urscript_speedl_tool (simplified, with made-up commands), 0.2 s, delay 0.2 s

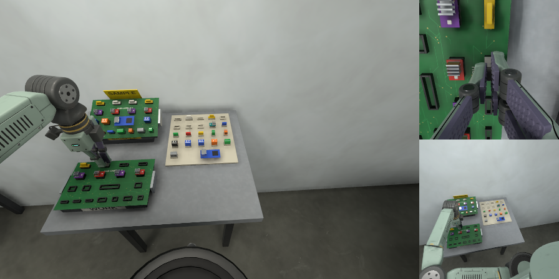R -336 469 359, 0 100 1, -7 -1 100, 4. Base. Camera 529, 0 72 69, 100 0 0

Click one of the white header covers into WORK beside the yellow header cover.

speedl(in_tool([0.000, 0.000, 0.000, 0.04, -0.01, 0.00]), a=5)
rq_move(217)
set_base([0.000, 0.000, 0.00])
